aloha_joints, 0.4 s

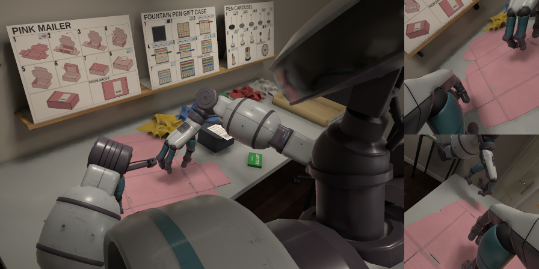R joints 77 31 -50 73 95 -83 -73, 775 -125 67, -1 8 -100, -18 98 8, 45, tips 21 25 154, 29 90 155, 6 90 154. L joints 47 22 -27 118 15 -101 34, 656 124 80, -10 0 -99, -99 -2 10, 28, tips 25 -25 133, 25 -92 135, 8 -54 93. Torso joints 477. Base. Camera -42 268 763, 73 -43 -52, -45 -89 10
[0.812, 0.390, -0.465, 2.066, 0.269, -1.756, 0.601, 0.24, 0.025, -0.025, 0.133, 0.025, -0.092, 0.135, 0.008, -0.054, 0.093, 1.344, 0.545, -0.878, 1.266, 1.652, -1.447, -1.267, 0.38, 0.021, 0.025, 0.154, 0.029, 0.090, 0.155, 0.006, 0.090, 0.154, 0.477, 0.000, 0.000, 0.000]

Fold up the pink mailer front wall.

[0.912, 0.388, -0.433, 1.849, 0.363, -1.656, 0.475, 0.24, 0.025, -0.025, 0.133, 0.025, -0.092, 0.135, 0.008, -0.054, 0.094, 1.350, 0.553, -0.825, 1.146, 1.681, -1.437, -1.313, 0.38, 0.021, 0.025, 0.154, 0.029, 0.091, 0.155, 0.006, 0.091, 0.154, 0.476, 0.000, 0.000, 0.000]
